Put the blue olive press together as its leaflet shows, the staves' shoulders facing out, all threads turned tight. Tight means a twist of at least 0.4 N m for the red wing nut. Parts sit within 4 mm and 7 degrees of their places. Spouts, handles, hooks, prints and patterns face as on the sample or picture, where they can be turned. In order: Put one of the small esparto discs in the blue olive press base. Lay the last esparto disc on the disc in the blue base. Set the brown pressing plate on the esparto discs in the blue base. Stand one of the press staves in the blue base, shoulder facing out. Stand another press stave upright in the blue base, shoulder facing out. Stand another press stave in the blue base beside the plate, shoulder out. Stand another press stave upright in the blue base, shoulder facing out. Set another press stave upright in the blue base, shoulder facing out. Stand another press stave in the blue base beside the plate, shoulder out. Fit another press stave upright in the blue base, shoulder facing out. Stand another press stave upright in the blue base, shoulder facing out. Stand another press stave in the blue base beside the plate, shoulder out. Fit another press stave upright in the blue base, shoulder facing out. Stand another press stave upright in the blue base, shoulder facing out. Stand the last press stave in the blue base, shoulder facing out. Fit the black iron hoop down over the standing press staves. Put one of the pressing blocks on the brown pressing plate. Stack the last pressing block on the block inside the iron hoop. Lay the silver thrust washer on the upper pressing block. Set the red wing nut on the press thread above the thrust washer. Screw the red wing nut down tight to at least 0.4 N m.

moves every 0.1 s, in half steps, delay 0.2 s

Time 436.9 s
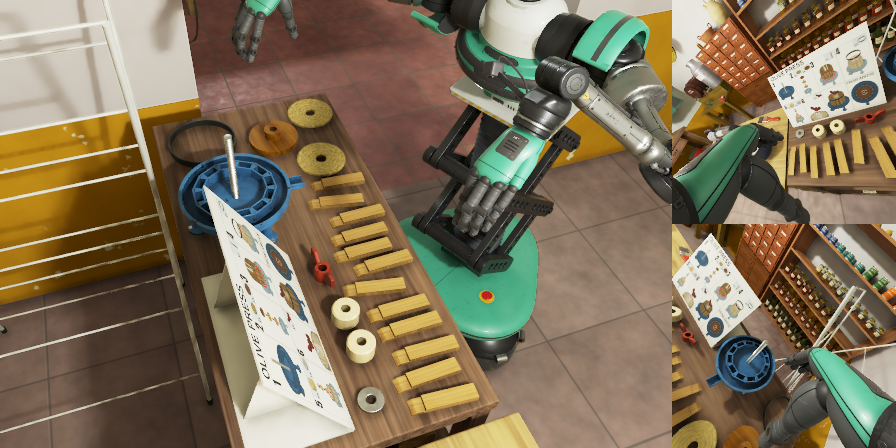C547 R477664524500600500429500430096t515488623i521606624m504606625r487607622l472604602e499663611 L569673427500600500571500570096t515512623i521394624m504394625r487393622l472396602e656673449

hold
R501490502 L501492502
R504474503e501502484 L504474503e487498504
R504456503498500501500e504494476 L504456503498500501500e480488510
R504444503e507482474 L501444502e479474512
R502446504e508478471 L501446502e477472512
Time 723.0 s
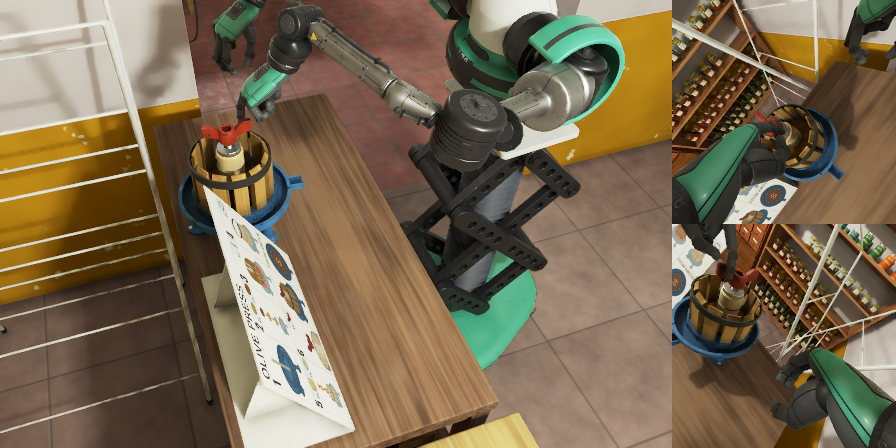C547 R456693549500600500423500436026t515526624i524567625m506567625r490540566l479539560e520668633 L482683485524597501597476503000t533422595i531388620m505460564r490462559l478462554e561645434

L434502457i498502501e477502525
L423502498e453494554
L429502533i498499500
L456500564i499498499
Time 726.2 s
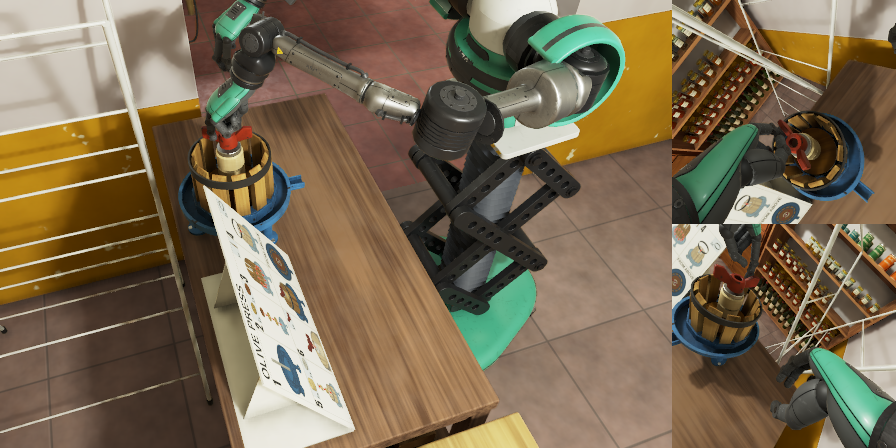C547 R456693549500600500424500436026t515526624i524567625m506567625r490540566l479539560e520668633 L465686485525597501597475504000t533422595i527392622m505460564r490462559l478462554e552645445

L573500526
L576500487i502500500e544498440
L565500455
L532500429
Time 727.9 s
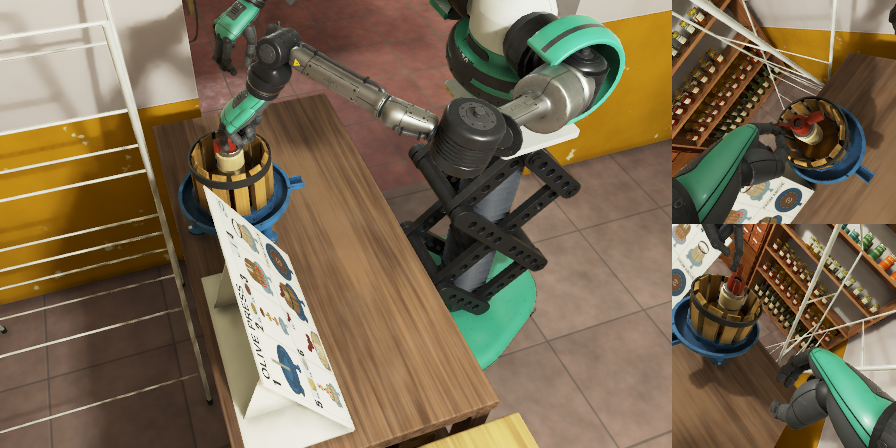C547 R456693549500600500423500436026t515526624i524567625m506567625r490540566l479539560e520668633 L473686475524597501597476503000t533422595i528392622m505460564r490462559l478462554e559647435

hold
hold
hold
hold
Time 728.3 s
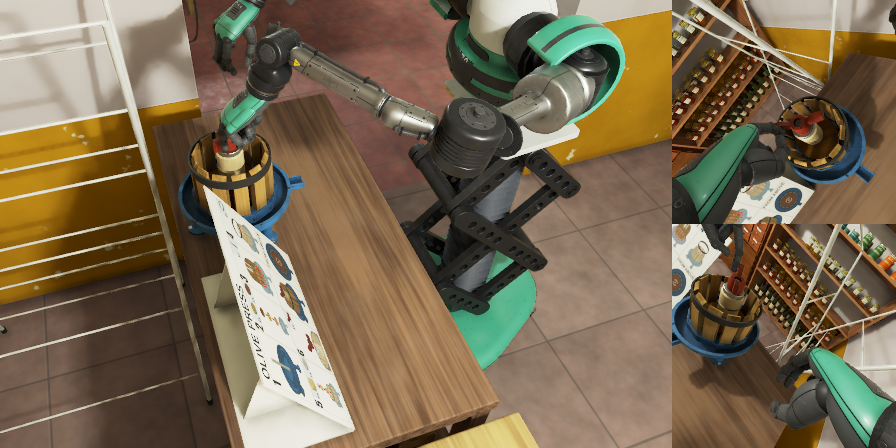C547 R456693549500600500424500436026t515526624i524567625m506567625r490540566l479539560e520668633 L473686475524597501597476503000t533422595i528391621m505460564r490462559l478462554e559647435

L499498503
hold
Li501498500
L500498500
hold
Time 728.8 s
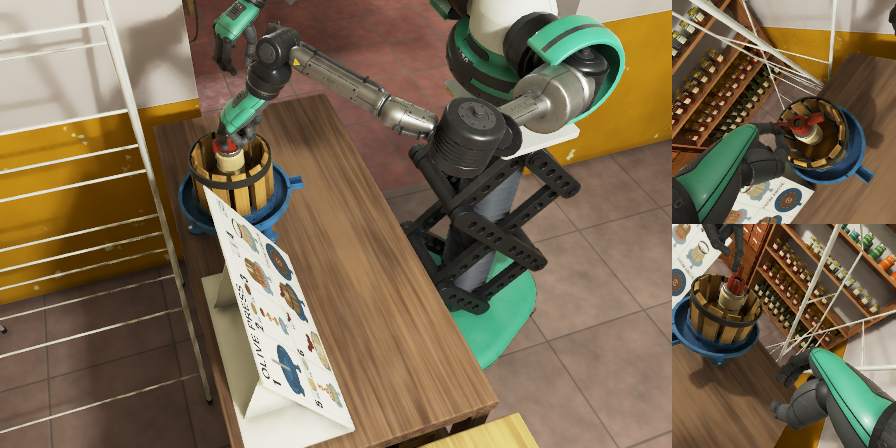C547 R456693549500600500424500436026t515526624i524567625m506567625r490540566l479539560e520668633 L473686475524597501597476503000t533422595i528390621m505460564r490462559l478462554e559647435

L498498501i501498499
L493500504i501499499
L486500507
L474500511
L466500512
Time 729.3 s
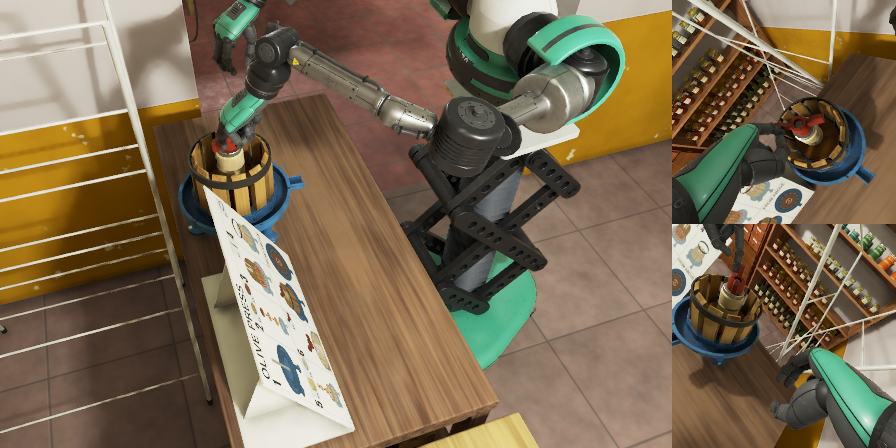C547 R456693549500600500423500436026t515526624i524567625m506567625r490540566l479539560e520668633 L472686475524597501597476503000t533422595i529389621m505460564r490462559l478462554e558647437

L468502512i500499500
L476502510
L489500505
hold
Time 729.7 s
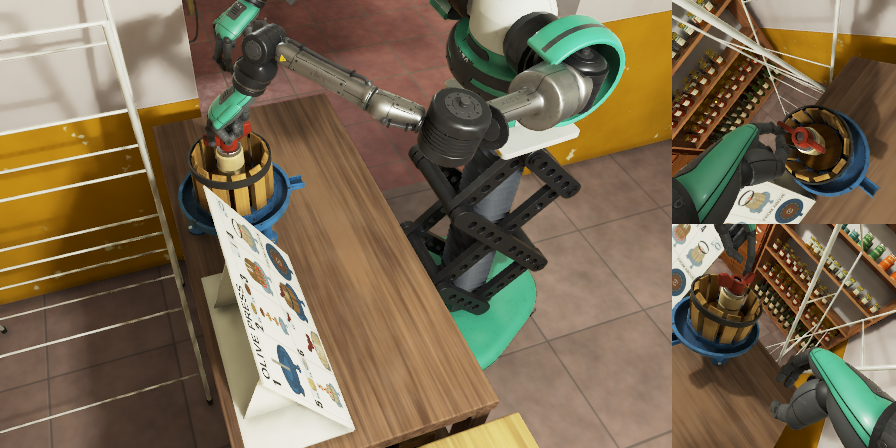C547 R456693549500600500423500436026t515526624i524567625m506567625r490540566l479539560e520668633 L465686478525597501597475503000t533422595i529389621m505460564r490462559l478462554e553647443

Li500499499
hold
Li500501500
hold
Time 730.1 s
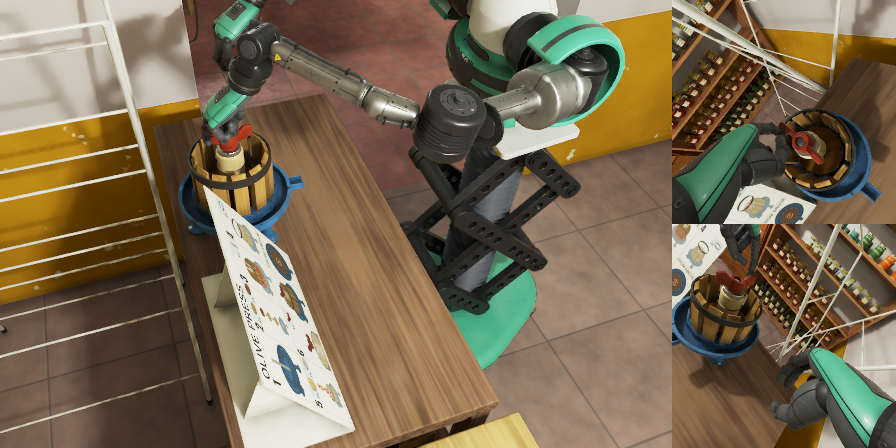C547 R456693549500600500423500436026t515526624i524567625m506567625r490540566l479539560e520668633 L465686478524597501597476503000t533422595i529390621m505460564r490462559l478462554e553647443

L499500503
L498500510
L498500519e494492510
L495500531
L494498541
L495498540
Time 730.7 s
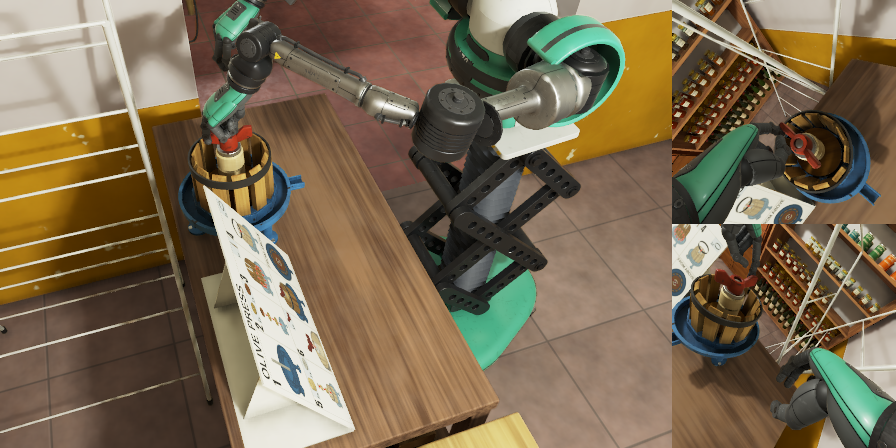C547 R456693549500600500423500436026t515526624i524567625m506567625r490540566l479539560e520668633 L464686480524597501597476504000t533422595i528390621m505460564r490462559l478462554e552646445

L496498529
hold
L500500504
hold
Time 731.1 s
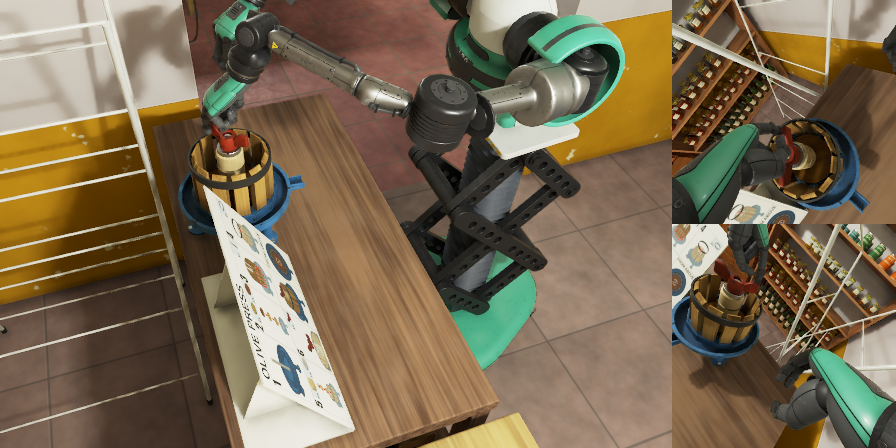C547 R456693549500600500423500436026t515526624i524567625m506567625r490540566l479539560e520668633 L463686487524597501597476504000t533422595i528390621m505460564r490462559l478462554e550646448

Li501500500
hold
hold
L507500505
L513500513
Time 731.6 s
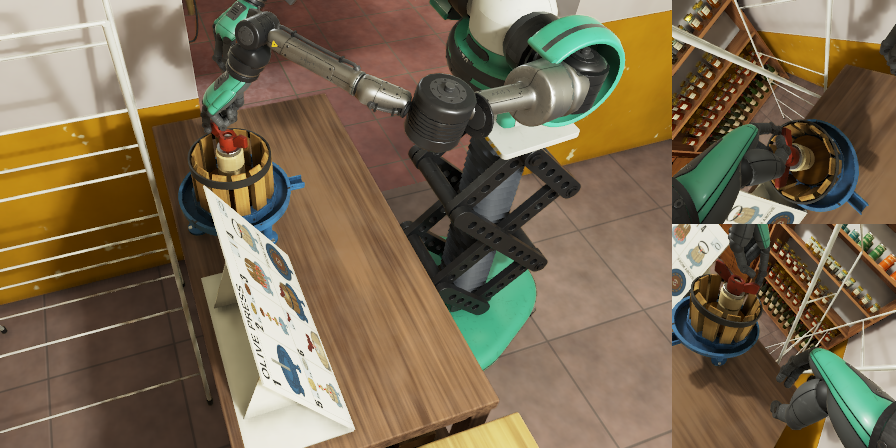C547 R456693549500600500423500436026t515526624i524567625m506567625r490540566l479539560e520668633 L463686487524597501597476504000t533422595i529390621m505460564r490462559l478462554e550646448

L523498524
L530498530
L528498529
L523498524i503505502
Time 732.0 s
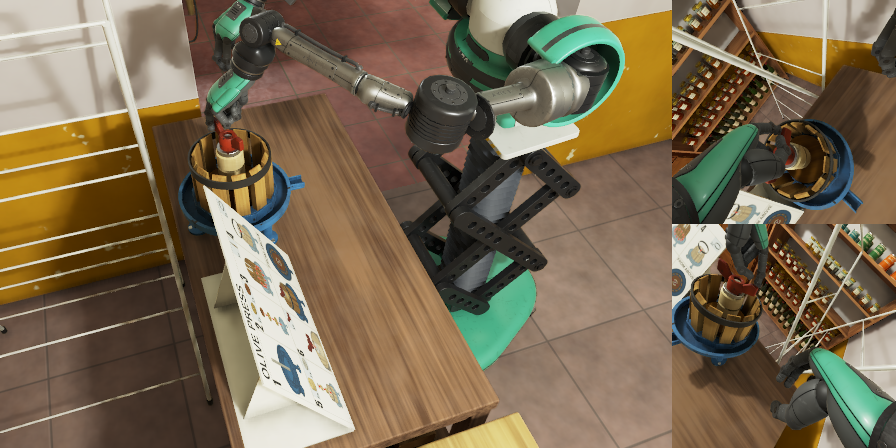C547 R456693549500600500424500436026t515526624i524567625m506567625r490540566l479539560e520668633 L466687491524597501597476504000t533422595i528387620m505460564r490462559l478462554e551646447

L516498519i503509504
Li504511505
Li504513506
Li505514506
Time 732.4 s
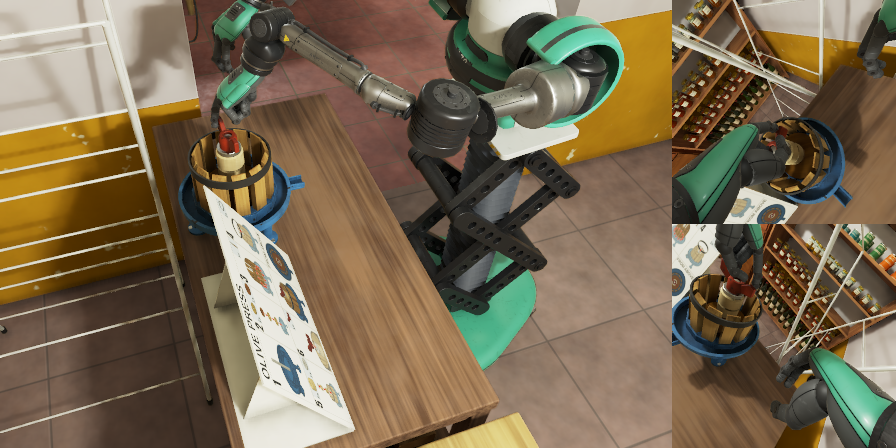C547 R455693548500600500424500436026t515526624i524567625m506567625r490540566l479539560e520668633 L469687493524597501597476506000t533422595i525381617m505460564r490462559l478462554e551646446

Li506515507
Li506517507
L511498513i506519507
L516500514i507519507
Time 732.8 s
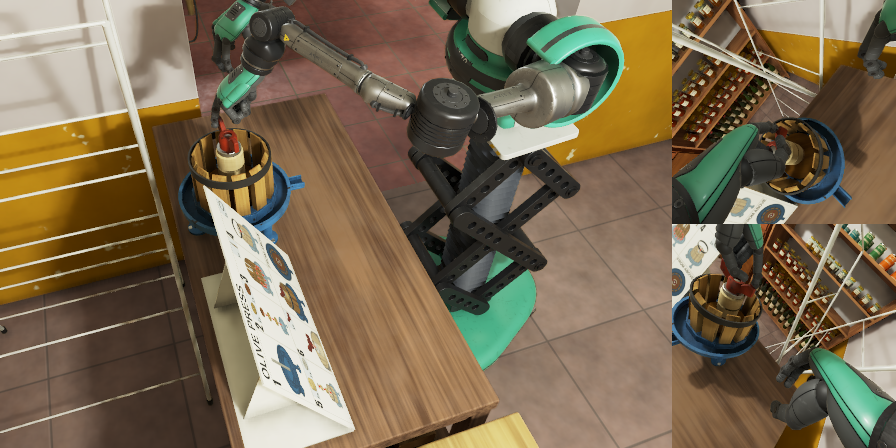C547 R455693549500600500423500436026t515526624i524567625m506567625r490540566l479539560e520668633 L468687493524597501597476506000t533422595i525381618m505460564r490462559l478462554e551646446

L520500517i507519507
L524498517i507520507
L525498519i507522507
Li507524508
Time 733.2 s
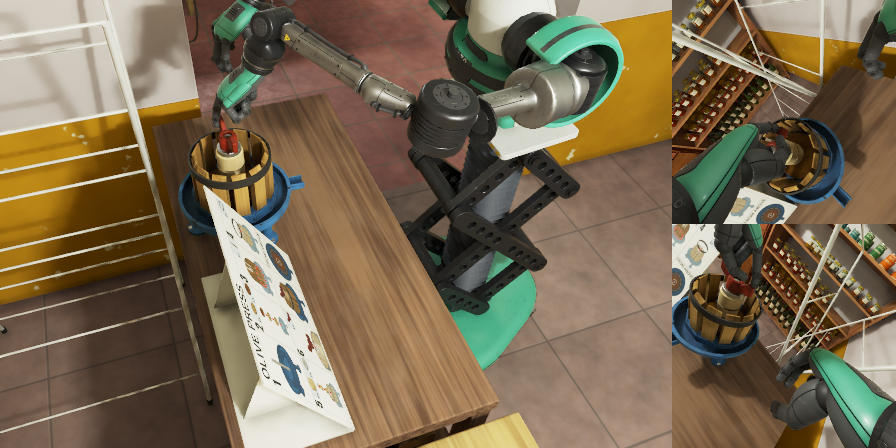C547 R455693548500600500424500436026t515526624i524567625m506567625r490540566l479539560e520668633 L469687493524597501597476507000t533422595i526382618m505460564r490462559l478462554e552646445

L521498519i507525508
Li508525508
Li508527508
Li507528509
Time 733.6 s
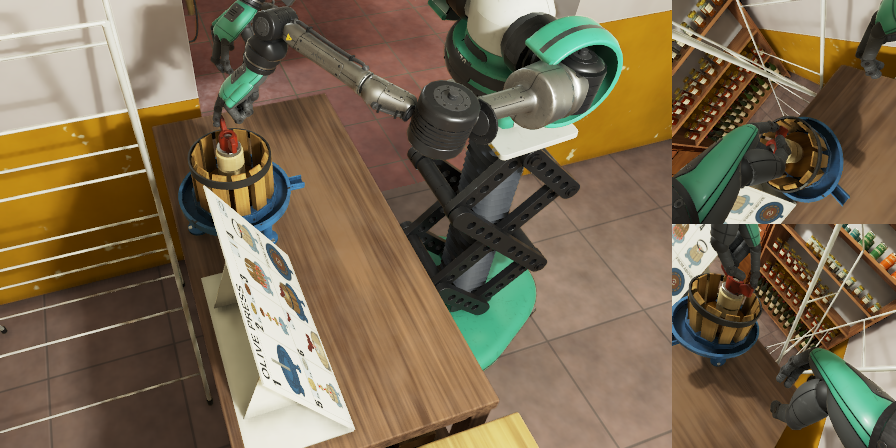C547 R455693548500600500424500436026t515526624i524567625m506567625r490540566l479539560e520668633 L470687493524597501597476507000t533422595i527380617m505460564r490462559l478462554e552646445

Li507529509
Rt500497500i500503500m501503500 Li506530509
Rt500491500i500508500m501509500 L517498516i506531509
Rt500486500i500513500m500514500 L512498512i506533509
Rt500483500i500516500m500516500 L504496507i505534509e499496503
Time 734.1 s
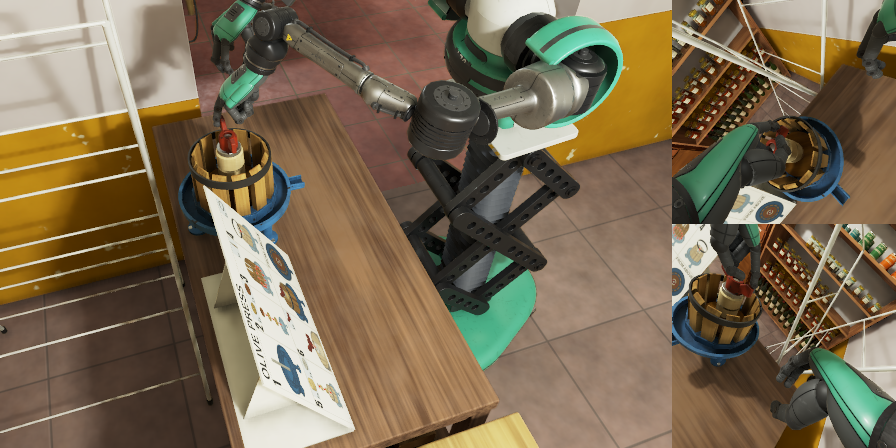C547 R455693548500600500424500436029t515525624i524569625m506569625r490540566l479539560e520668633 L470687493524597501597476508000t533422595i529381617m505460564r490462559l478462554e552646445

Rt500482500i500518500m500517500 L496494500i503534508
Rt500482500i500518500m500517500 L493484495i501535507
Rt500482499i500516500m500518500 L494472492i500533506
Rt500486498i500510499m500515500 L499456489501510502500i497529505
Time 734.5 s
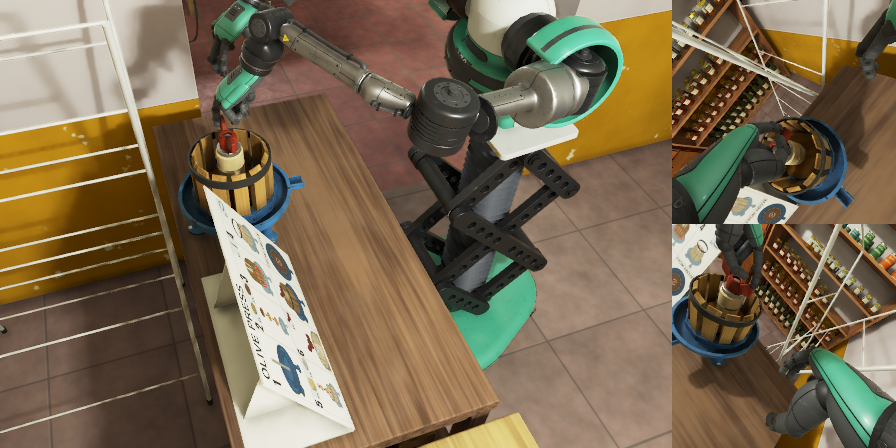C547 R455693549500600500423500436070t515505625i524589626m507589625r490540566l479539560e520668633 L467686491524597501597476507000t533422595i534391621m505460564r490462559l478462554e551645447

Ri500507498m500509500 L509444482502512504500i495526503
L526454467503518505500i494525502
L537478448504526507500i499501500
L541506430504534509500i499485499
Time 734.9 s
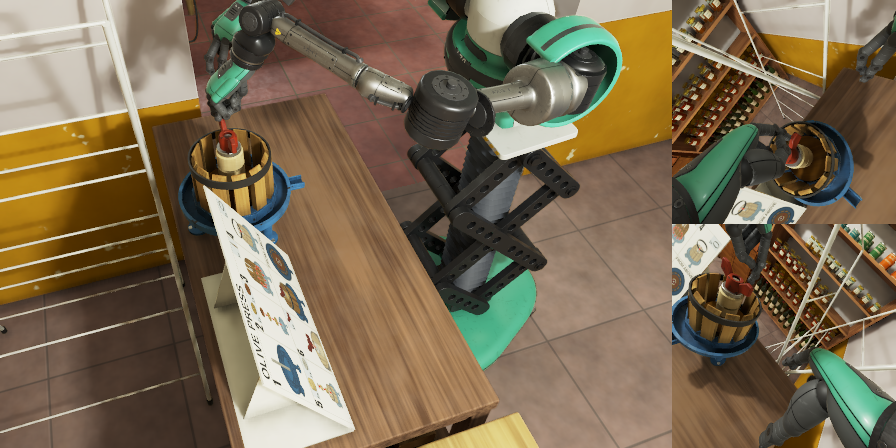C547 R455693549500600500423500436096t515489623i523601626m507606625r490540566l479539560e520668633 L466678488524597500597476501000t533423596i532415626m505460564r490462559l478462554e553643445

L546524417504540509500i499482498e570528416
L552530412504544509500i497485497
L557528412505544511500i497490497
L558528413505542511500i499491497
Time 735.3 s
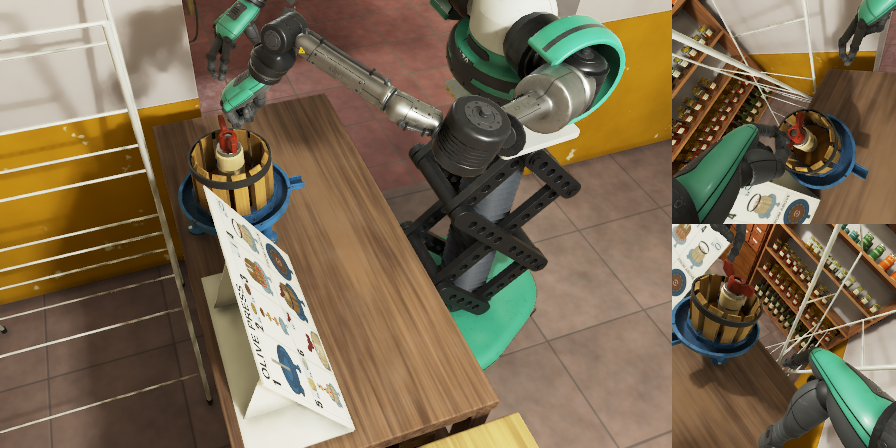C547 R456693549500600500424500436096t515488623i523601626m507606625r490540566l479539560e520668633 L475680473517599497596483476000t533423595i531401625m505460564r490462559l478462554e566648428

L558528413504542509500
L555528413504544509500
L553530413504544509500e565518470
L548528421504538509500
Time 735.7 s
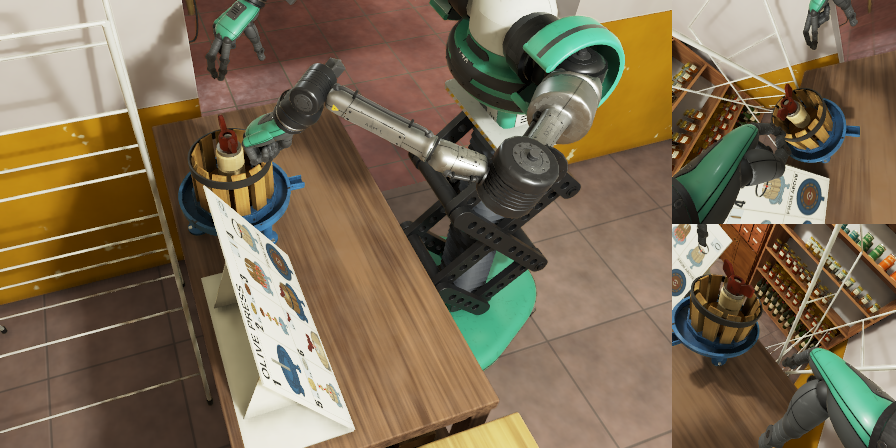C547 R456693549500600500423500436096t515488623i523601626m507606625r490540566l479539560e520668633 L487686455508600497585492447000t533423595i529391622m505460564r490462559l478462554e582656418

L542522432504534509500
L532516453503526505500
L521510470501516502500
L509504487
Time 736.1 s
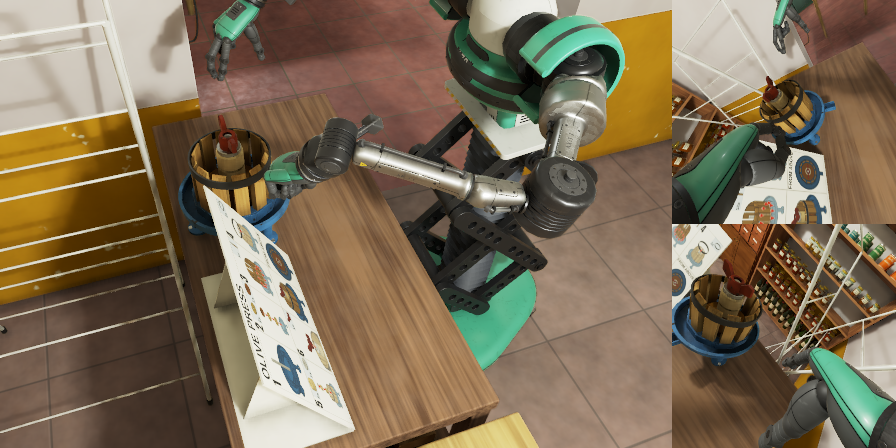C547 R456693549500600500423500436096t515488623i523601626m507606625r490540566l479539560e520668633 L496691439500600499568499427000t533423595i529391622m505460564r490462559l478462554e592659414

L502502495500502500500
hold
hold
hold
